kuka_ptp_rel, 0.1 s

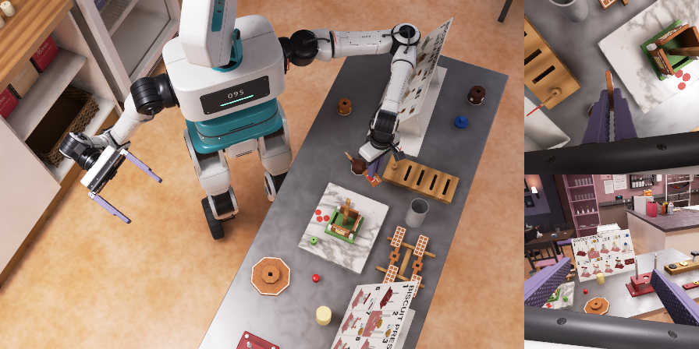R joints -15 30 69 138 -72 81 -9, 349 -340 396, 82 56 -16, 51 -82 -26, 128. L joints 66 80 -69 119 -94 84 58, 383 355 152, 6 -6 -100, 33 -94 8, 7. Torso joints 393. Base. Camera 1089 -139 1725, -46 9 -88, 32 95 -7

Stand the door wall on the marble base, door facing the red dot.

L: PTP_REL {A1 -0.02, A2 -1.30, A3 0.37, A4 0.91, A5 -0.39, A6 -0.80, A7 -4.72}
L: GRIP(7.5)
